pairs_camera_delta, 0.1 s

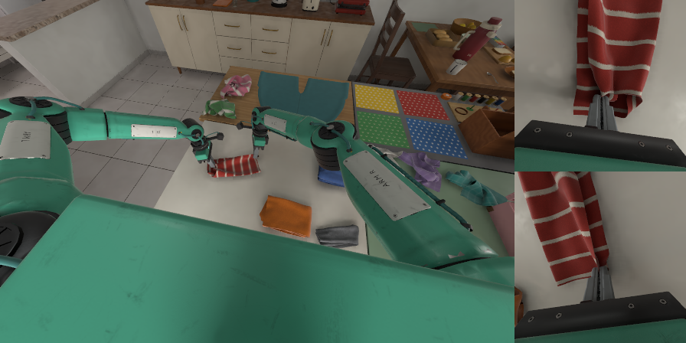R -10 -80 849, -16 73 67, -8 -69 72, 2. L -214 -35 822, 18 60 78, 5 79 -62, 2. Base. Head 12 58. Camera 1501, 0 -53 -85

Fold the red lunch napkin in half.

R: position x=+0 y=+0 z=+0 grip=-2 | L: position x=+0 y=-1 z=-1 rotation rx=+1.2 ry=+0.0 rz=+0.0 grip=-2 | base forward=+0 left=+0 turn_left=+0.0
